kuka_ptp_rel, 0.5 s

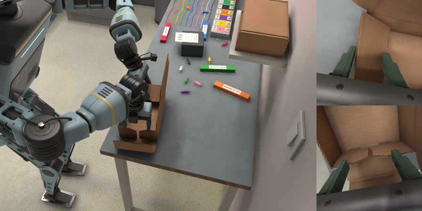R joints 114 25 -94 86 88 -84 -30, 548 -106 881, 1 0 -100, 100 5 1, 79. L joints 110 34 -97 109 -124 70 -98, 547 104 864, 44 -12 -89, -3 -99 12, 49. Torso joints 405. Base. Camera 752 -746 1760, -12 65 -75, 98 19 0

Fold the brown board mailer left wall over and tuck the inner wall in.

R: PTP_REL {A1 -0.01, A2 0.06, A3 -0.01, A4 0.09, A5 -0.03, A6 0.01, A7 0.03}
R: GRIP(79.4)
L: PTP_REL {A1 -1.28, A2 -3.02, A3 -4.37, A4 0.55, A5 -10.55, A6 6.58, A7 7.62}
L: GRIP(23.7)
